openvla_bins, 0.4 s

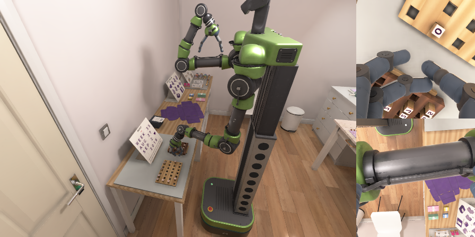R 217 -460 1114, 4 83 55, -98 -9 20, 126, tips 0 -75 146, 12 74 147, -12 74 147. L -9 280 1306, 10 84 54, -97 20 -12, 0, tips 0 16 145, 12 -15 147, -12 12 128. Base. Camera 1831, -3 -83 -56

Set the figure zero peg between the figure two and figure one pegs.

128 128 128 128 128 128 255 128 128 128 128 128 128 128 128 128 123 140 120 129 129 129 0 128 128 128 128 128 128 128 128 128 128 128 128
